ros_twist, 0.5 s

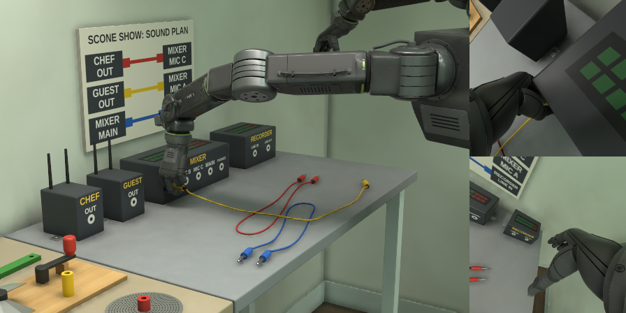R 567 -61 316, 0 0 -100, 100 0 0, 81, tips 13 -10 103, 18 89 104, 3 90 105, -11 90 102, -24 88 86. L 598 419 43, 22 -48 -85, 29 -80 53, 8, tips 10 -29 104, 21 -50 105, 3 -50 105, -9 -36 47, -19 -35 43. Base. Camera -790 1306 533, 77 -59 -25, -61 -79 -1

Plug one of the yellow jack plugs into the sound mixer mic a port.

right_twist: {linear: {x: 0.002, y: 0.000, z: -0.001}, angular: {x: 0.00, y: 0.00, z: 0.00}}
right_gripper: {position: 0.081}
right_thumb: {thumb_x: 0.000, thumb_y: 0.000, thumb_z: 0.000}
right_index: {index_x: 0.000, index_y: 0.000, index_z: 0.000}
right_middle: {middle_x: 0.000, middle_y: 0.000, middle_z: 0.000}
right_ring: {ring_x: 0.000, ring_y: 0.000, ring_z: 0.000}
right_little: {little_x: 0.000, little_y: 0.000, little_z: 0.000}
left_twist: {linear: {x: -0.019, y: -0.005, z: -0.004}, angular: {x: 0.00, y: 0.00, z: 0.00}}
left_gripper: {position: 0.000}
left_thumb: {thumb_x: 0.002, thumb_y: 0.000, thumb_z: -0.001}
left_index: {index_x: 0.000, index_y: 0.000, index_z: 0.000}
left_middle: {middle_x: 0.000, middle_y: 0.000, middle_z: 0.000}
left_ring: {ring_x: 0.000, ring_y: 0.000, ring_z: 0.000}
left_little: {little_x: 0.000, little_y: 0.000, little_z: 0.000}
cmd_vel: {linear: {x: 0.000, y: 0.000}, angular: {z: -0.002}}
